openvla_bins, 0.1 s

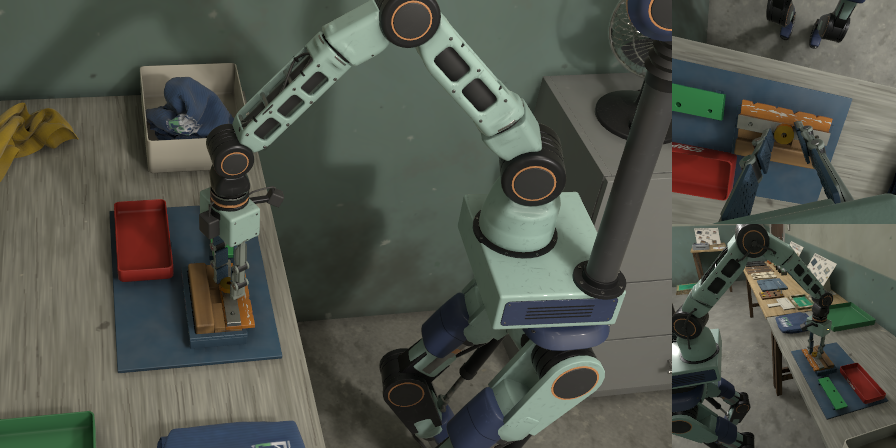R -187 97 1852, -7 76 65, 62 54 -57, 39. Base. Camera 1365, 8 -76 -65

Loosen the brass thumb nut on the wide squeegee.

128 128 128 125 160 156 72 128 128 128
